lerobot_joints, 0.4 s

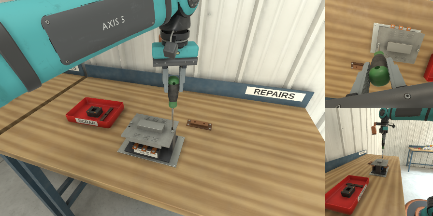R joints 19 -6 88 0 97 -43, 560 -171 275, 0 0 -100, -40 92 0, 31. Base. Camera 146 -290 515, 76 28 -59, 34 -94 -2
{"j1.pos": 19.1, "j2.pos": -5.6, "j3.pos": 88.3, "j4.pos": 0.2, "j5.pos": 97.2, "j6.pos": -42.8, "grip.pos": 28, "forward.pos": 0.0, "left.pos": 0.0, "turn_left.pos": 0.0}

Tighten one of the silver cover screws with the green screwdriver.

{"j1.pos": 19.2, "j2.pos": -5.2, "j3.pos": 87.8, "j4.pos": 0.2, "j5.pos": 97.4, "j6.pos": -98.5, "grip.pos": 0, "forward.pos": -0.2, "left.pos": 0.2, "turn_left.pos": 0.0}
